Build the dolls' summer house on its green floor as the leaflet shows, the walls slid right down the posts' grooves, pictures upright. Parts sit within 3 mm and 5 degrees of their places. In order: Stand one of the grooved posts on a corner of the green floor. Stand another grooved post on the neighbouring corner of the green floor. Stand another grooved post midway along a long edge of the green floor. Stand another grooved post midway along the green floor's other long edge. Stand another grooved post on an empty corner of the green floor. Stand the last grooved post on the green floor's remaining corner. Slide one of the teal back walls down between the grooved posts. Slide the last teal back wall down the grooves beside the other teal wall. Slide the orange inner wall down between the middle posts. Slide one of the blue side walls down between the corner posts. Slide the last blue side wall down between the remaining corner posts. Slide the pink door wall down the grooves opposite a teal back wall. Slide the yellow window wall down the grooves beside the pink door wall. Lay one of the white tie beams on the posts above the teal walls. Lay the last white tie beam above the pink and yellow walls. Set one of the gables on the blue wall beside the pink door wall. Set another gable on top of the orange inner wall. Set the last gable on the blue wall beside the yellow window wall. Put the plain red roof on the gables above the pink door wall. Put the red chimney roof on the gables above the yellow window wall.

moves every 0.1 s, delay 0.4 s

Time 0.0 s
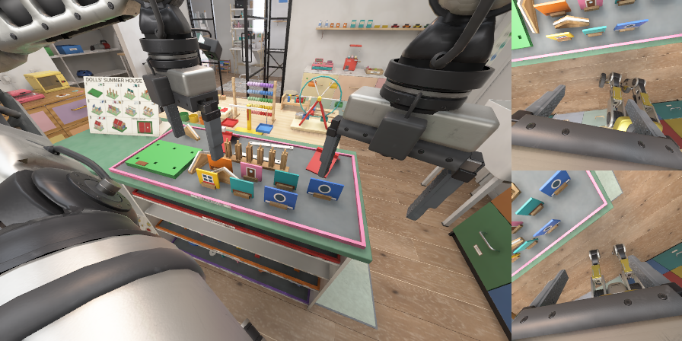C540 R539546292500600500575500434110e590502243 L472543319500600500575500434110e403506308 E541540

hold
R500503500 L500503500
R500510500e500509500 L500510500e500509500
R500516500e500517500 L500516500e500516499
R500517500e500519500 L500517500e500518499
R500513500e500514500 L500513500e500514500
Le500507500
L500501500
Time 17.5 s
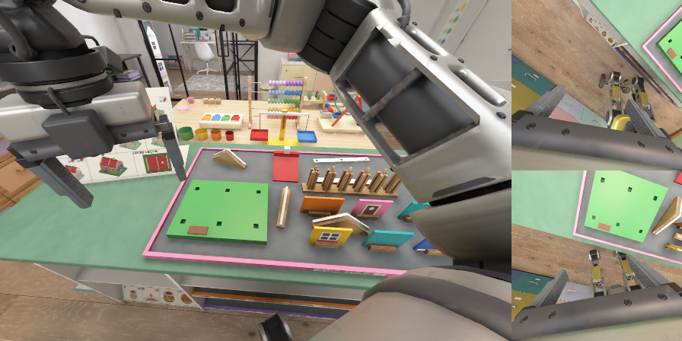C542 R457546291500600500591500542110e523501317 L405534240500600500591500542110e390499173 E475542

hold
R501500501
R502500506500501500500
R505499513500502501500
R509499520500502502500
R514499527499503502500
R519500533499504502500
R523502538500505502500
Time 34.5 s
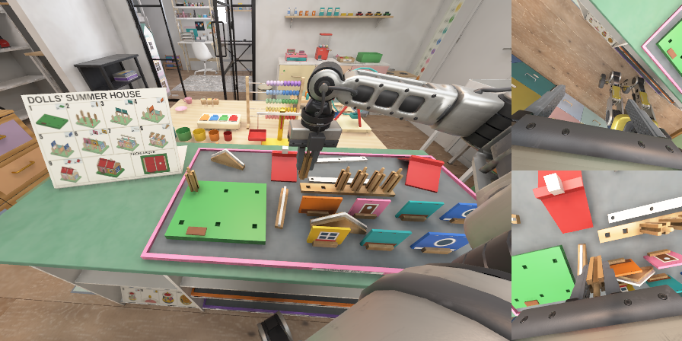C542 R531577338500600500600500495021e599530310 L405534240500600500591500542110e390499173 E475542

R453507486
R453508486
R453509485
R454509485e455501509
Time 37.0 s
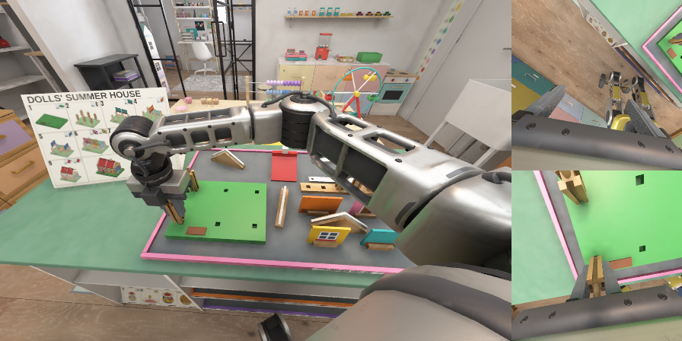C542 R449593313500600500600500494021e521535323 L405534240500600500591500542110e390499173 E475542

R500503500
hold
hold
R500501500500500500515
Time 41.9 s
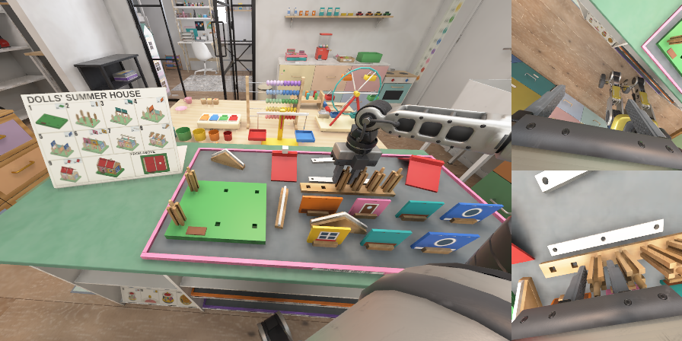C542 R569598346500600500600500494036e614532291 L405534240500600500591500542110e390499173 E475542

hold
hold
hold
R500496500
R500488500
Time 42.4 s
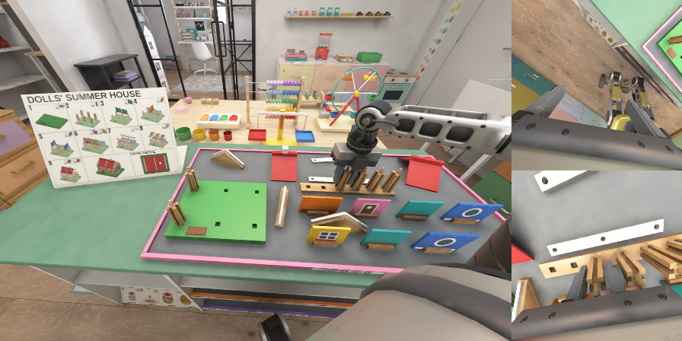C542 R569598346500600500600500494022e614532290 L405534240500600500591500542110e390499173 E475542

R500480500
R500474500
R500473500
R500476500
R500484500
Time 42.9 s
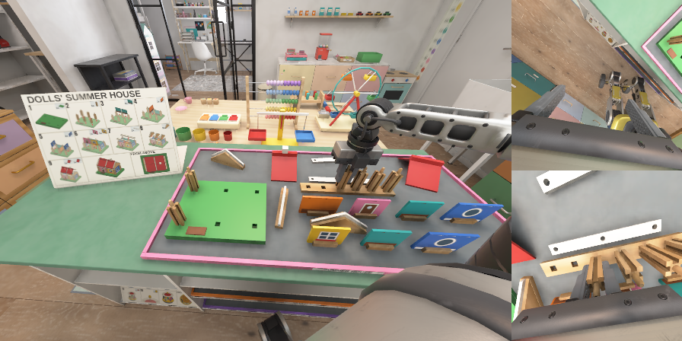C542 R569594346500600500600500494021e614531290 L405534240500600500591500542110e390499173 E475542

hold
R500499500
hold
hold
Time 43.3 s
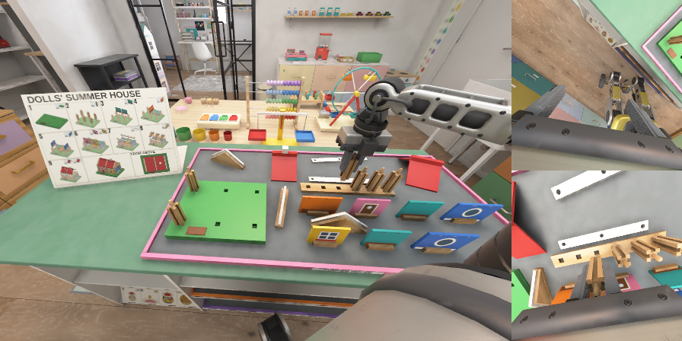C542 R569584346500600500600500494021e615531290 L405534240500600500591500542110e390499173 E475542

R490500500
R478499499
R467498498
R459498498e484499524 Le500500500
R453498498
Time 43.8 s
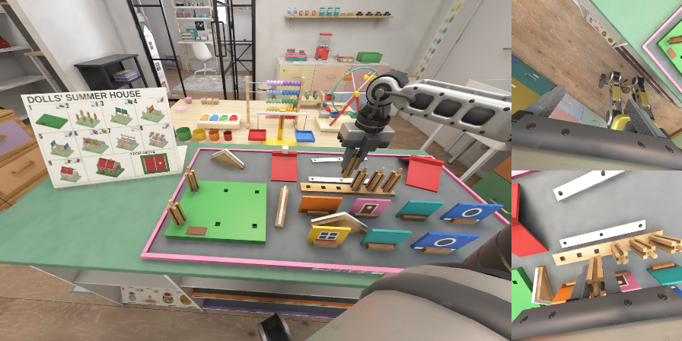C542 R569583346500600500600500494021e615531290 L405534240500600500591500542110e390499173 E475542

R451497498
R450499497
R449498498
R449499498
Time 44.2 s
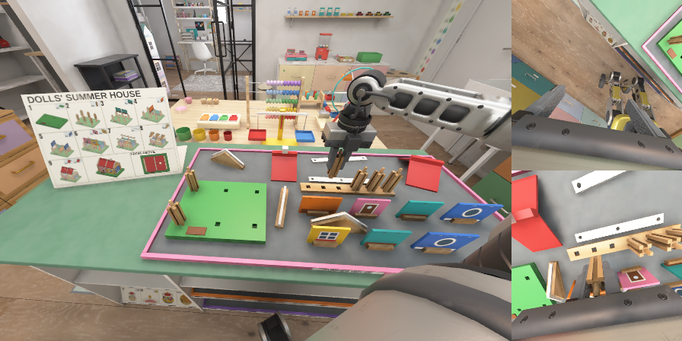C542 R553582345500600500600500494021e607531301 L405534240500600500591500542110e390499173 E475542

R450500497
R450502497e461498525
R450504498
R450505498
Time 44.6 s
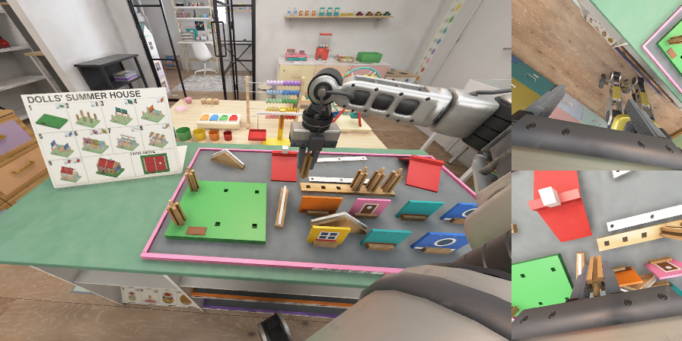C542 R530581344500600500600500494021e593531314 L405534240500600500591500542110e390499173 E475542

R450506498
R450506497
R451507497
R456508498
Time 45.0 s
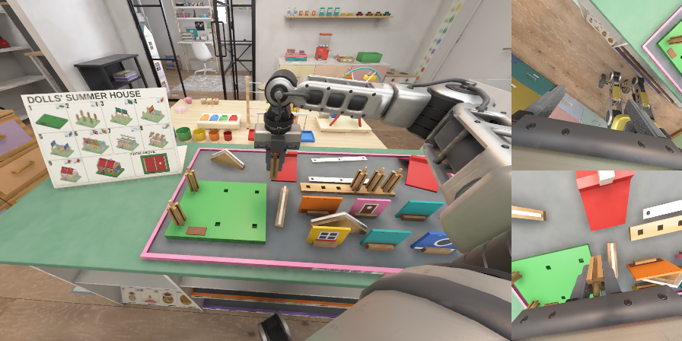C542 R508582343500600500600500494021e574531324 L405534240500600500591500542110e390499173 E475542

R463509498
R475510499
R487511500
R495507500
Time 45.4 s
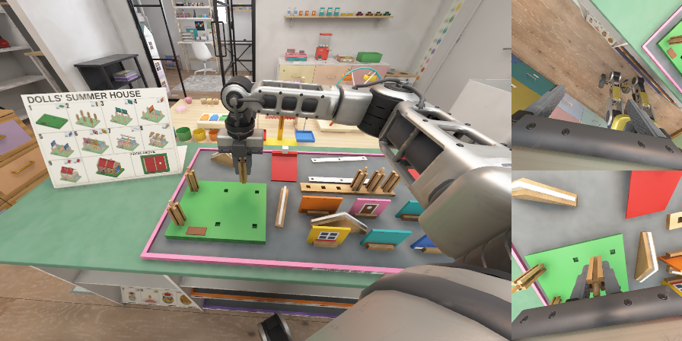C542 R486585342500600499600500494021e554533328 L405534240500600500591500542110e390499173 E475542

hold
R500500500
R500500500
R500501500
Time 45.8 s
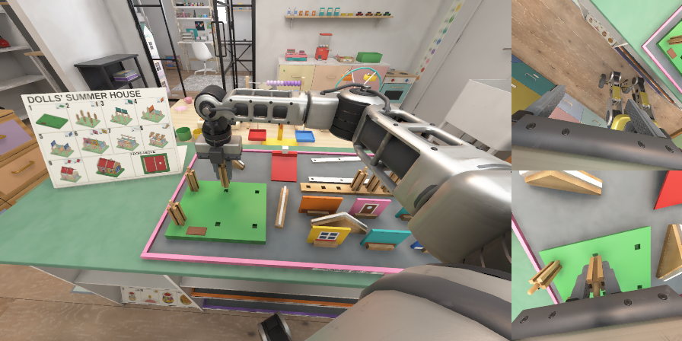C542 R476590341500600500600500494021e547535328 L405534240500600500591500542110e390499173 E475542

R500504500
R500508500
R500509500
R500508500
R500507500
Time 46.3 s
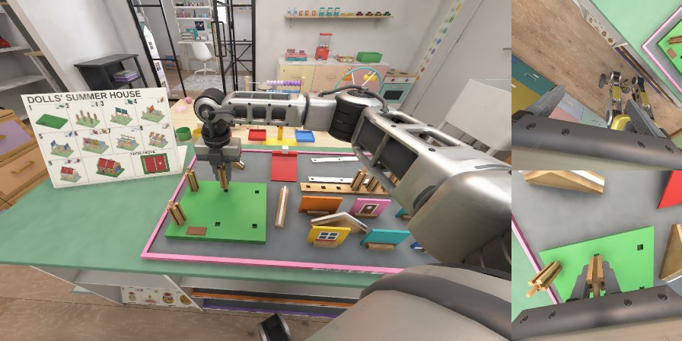C542 R476591341500600500600500494021e547536328 L405534240500600500591500542110e390499173 E475542

R500506500
R500505500
R500504500
hold
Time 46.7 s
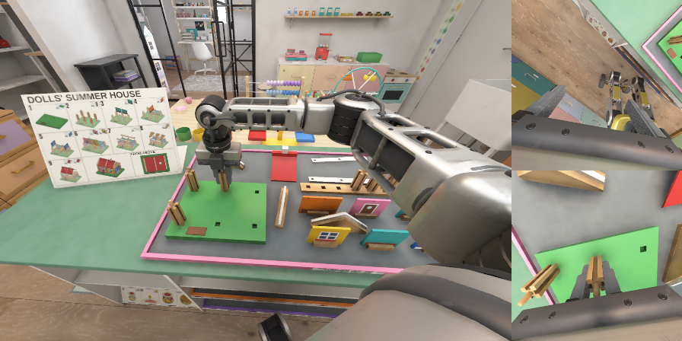C542 R476594341500600500600500494021e547537328 L405534240500600500591500542110e390499173 E475542

R500501500
hold
hold
R500501500500500500515
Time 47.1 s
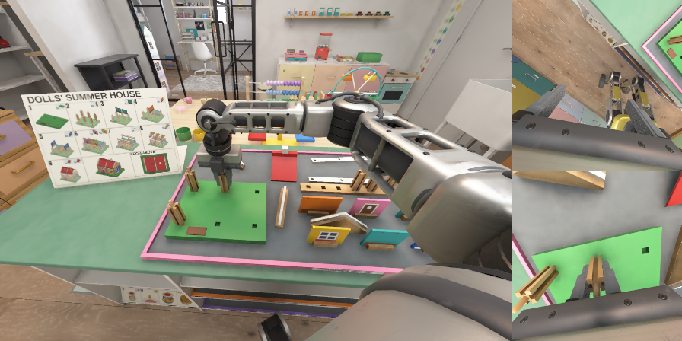C542 R476596341500600500600500494021e547538328 L405534240500600500591500542110e390499173 E475542

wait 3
R500494500
R500484500
R501472500
R502462500
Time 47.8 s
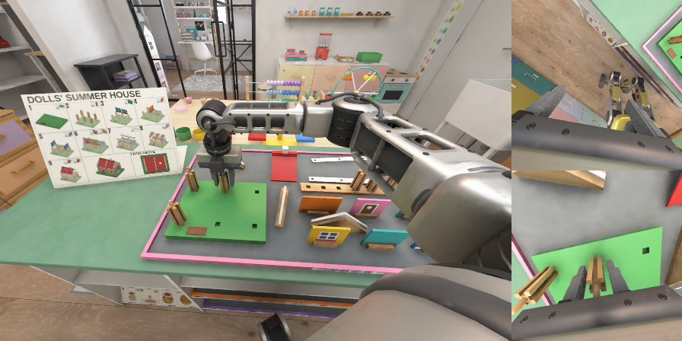C542 R476596341500600500600500494036e547538328 L405534240500600500591500542110e390499173 E475542

R511461501
R528469501
R542481502
R550493502
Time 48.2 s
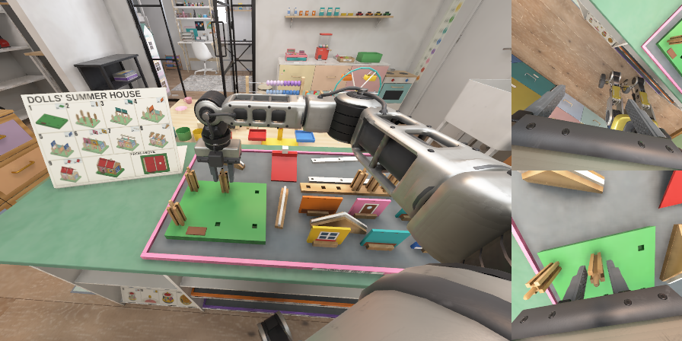C542 R476587341500600500600500494036e548533329 L405534240500600500591500542110e390499173 E475542

R552499502
R553501501e548497486
R553502501e546499483
R553501502e546503479
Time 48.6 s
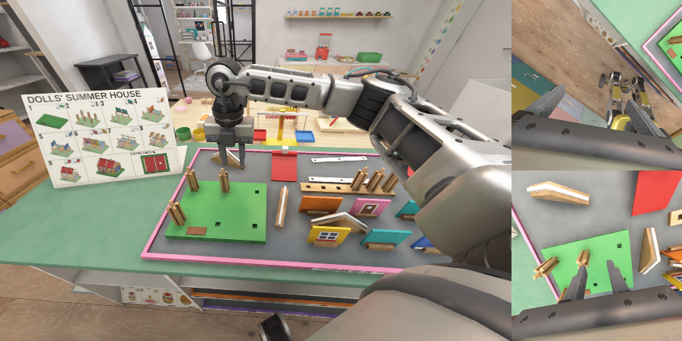C542 R487576342500600500600500494036e558529328 L405534240500600500591500542110e390499173 E475542

R553502502500501499500e544503476
R553501502e539500474
R553501502
R552501502
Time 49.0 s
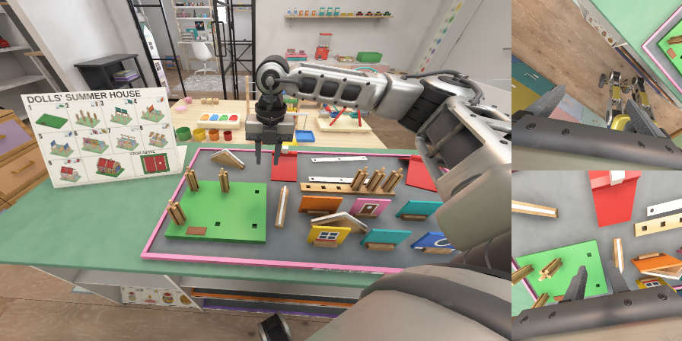C542 R514576342499600500600501494036e585529319 L405533240500600500591500542110e390499173 E475542

R552501502
R553501502
R553501502
R553501502
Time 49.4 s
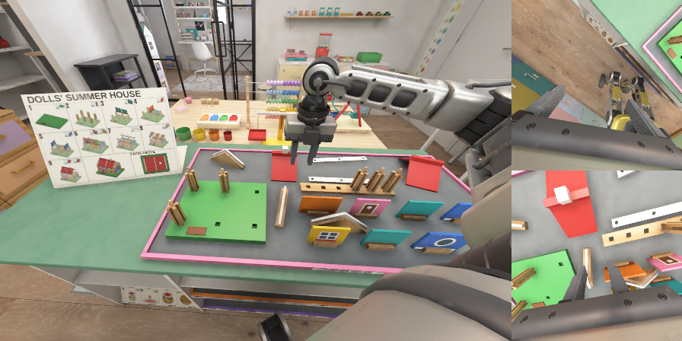C542 R538576343500600500600500493036e602530306 L405534240500600500591500542110e390499173 E475542

R550502502
R544503502
R534504501
R524505501
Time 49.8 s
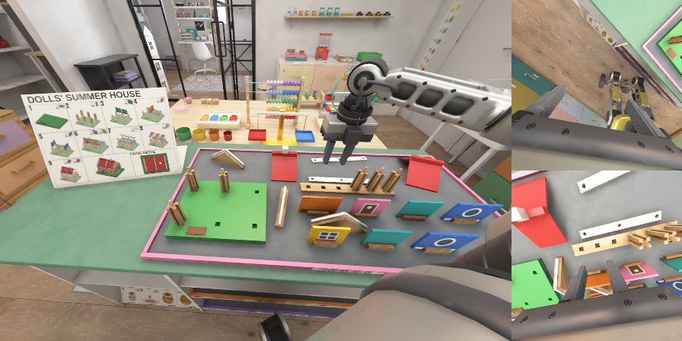C542 R558577344500600500600500494036e611530295 L405534240500600500591500542110e390499173 E475542

R514509501
R506514500
R501519500
R500526500
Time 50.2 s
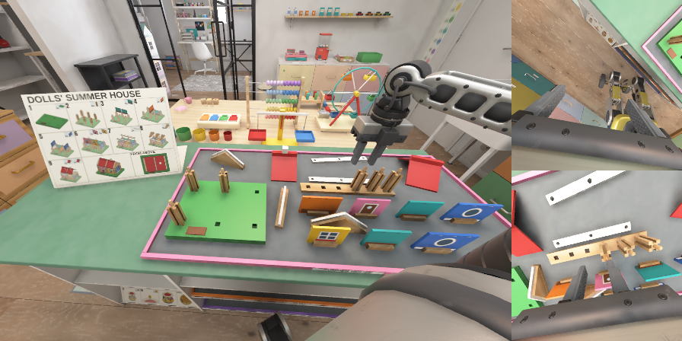C542 R579578345500600500600500494036e617530283 L405534240500600500591500542110e390499173 E475542

R500529500
R500527500
R500522500
R500515500
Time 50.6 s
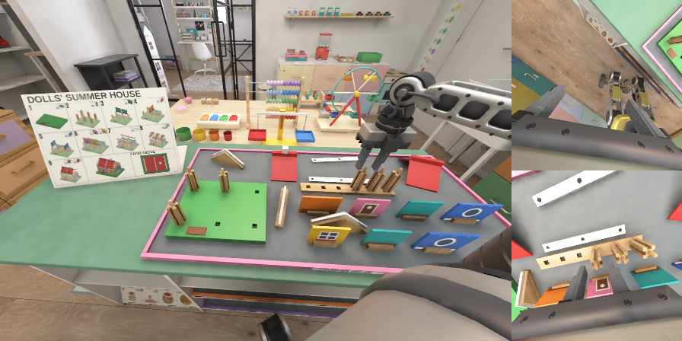C542 R581586345500600500600500493036e618530283 L405534240500600500591500542110e390499173 E475542

R499508500
hold
R500501500
hold
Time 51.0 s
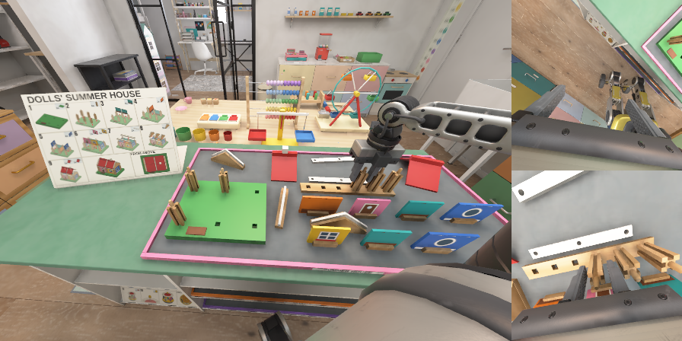C542 R581597345500600500600500493036e618530283 L405534240500600500591500542110e390499173 E475542

R500500500
R500499500500500500464
hold
R500500500
hold
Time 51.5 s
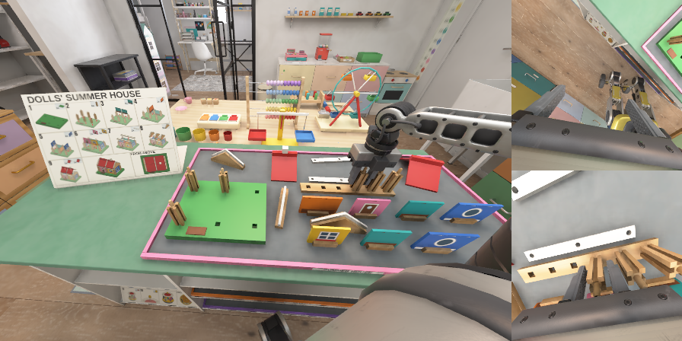C542 R581598345500600500600500493036e617530284 L405534240500600500591500542110e390499173 E475542

R500496500
R500488500
R500480500
R500474500
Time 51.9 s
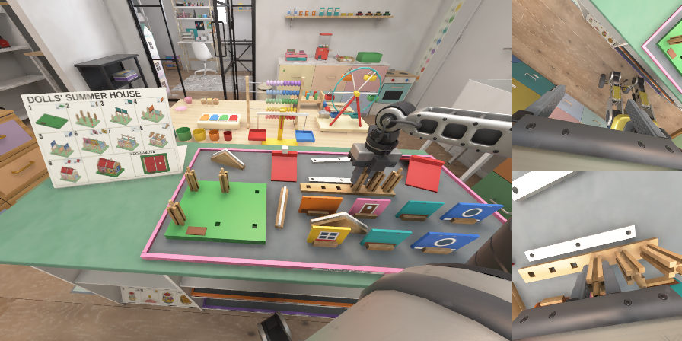C542 R581598345500600500600500493022e617530284 L405534240500600500591500542110e390499173 E475542

R500473500
R500476500
R500484500
hold
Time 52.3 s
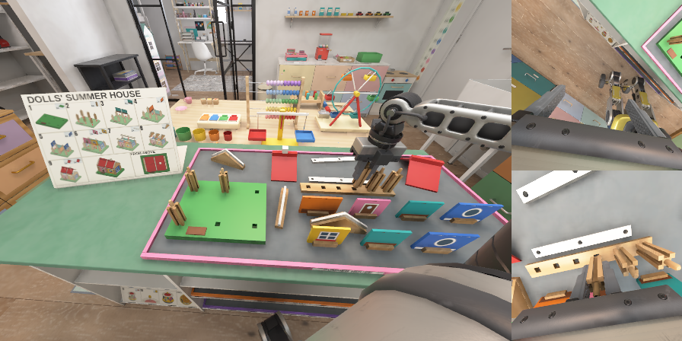C542 R581590345500600500600500493021e618530283 L405534240500600500591500542110e390499173 E475542

hold
hold
hold
R491498497
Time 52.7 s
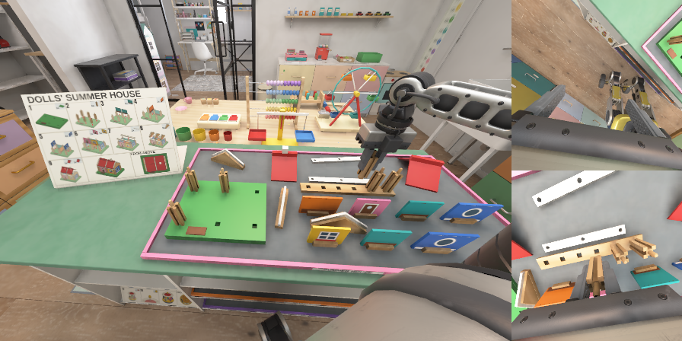C542 R581583345500600500600500493021e618530282 L405534240500600500591500542110e390499173 E475542

R480496493
R469494490
R461492488
R456491487
R454491486
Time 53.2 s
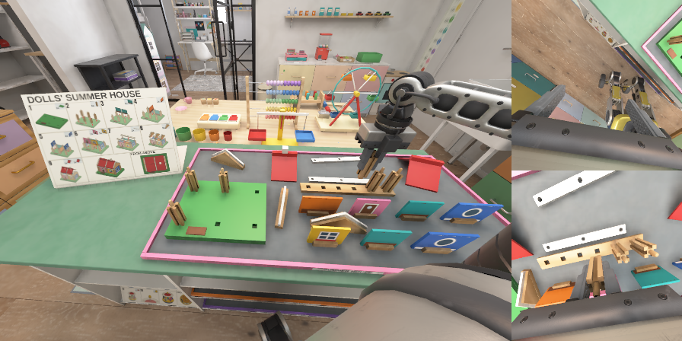C542 R580582344500600500600500493021e618530283 L405534240500600500591500542110e390499173 E475542

R453491485
R453491485e482497527 Le500500501
R453491485
R453490485
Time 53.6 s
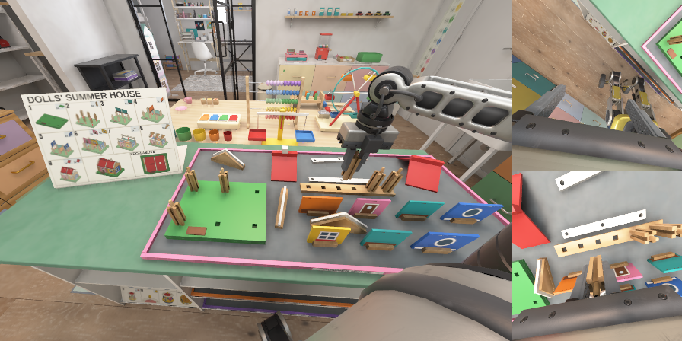C542 R564579339501600500600499493021e615530289 L405534240500600500591500542110e390499173 E475542

R452494485
R452497485
R452501485
R453504485
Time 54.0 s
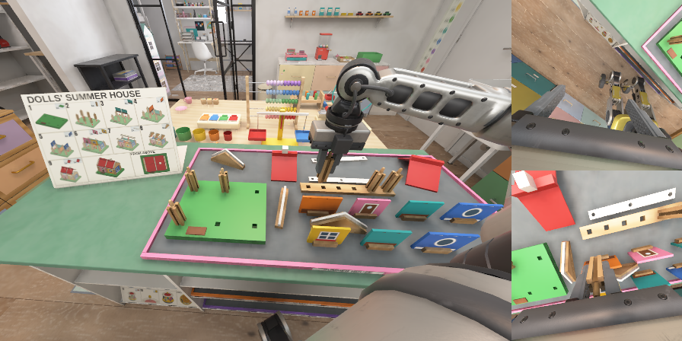C542 R540574332501600500600499493021e603529305 L405534240500600500591500542110e390499173 E475542

R453509486e458499524
R453512486e457500521
R454513485e456503518
R455514485e455506514
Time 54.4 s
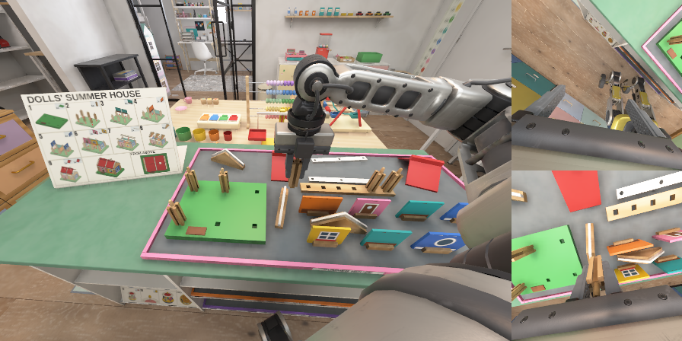C542 R521573326501600500600499493021e591529315 L405534240500600500591500542110e390499173 E475542

R455514486e453506511
R455514486e453505507
R460514487
R467515489
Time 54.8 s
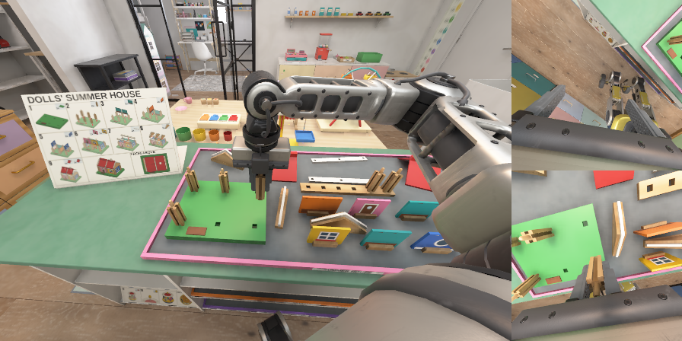C542 R500579319501600500600499493021e571530325 L405534240500600500591500542110e390500173 E475542

R478515493
R488513497
R495507499
hold
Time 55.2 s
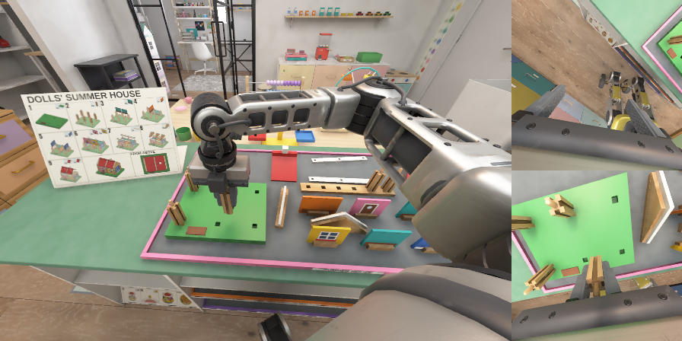C542 R479586313501600500600499493021e547533329 L405534240500600500591500542110e390499173 E475542

hold
R500505500
R500509500
R500509500
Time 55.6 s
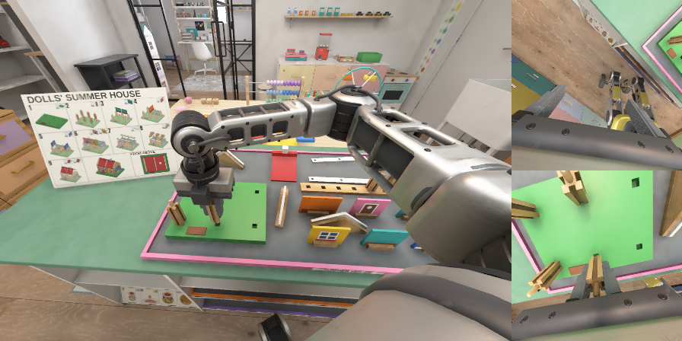C542 R474590311500600500600500493021e544535328 L405534240500600500591500542110e390499173 E475542

R500508500
R500506500
R500505500
R500505500
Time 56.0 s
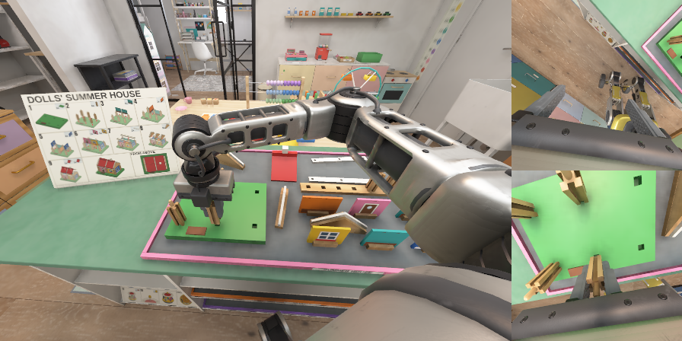C542 R474593311500600500600500493021e544536328 L405534240500600500591500542110e390499173 E475542

R500505500
hold
hold
R500501500500500500515
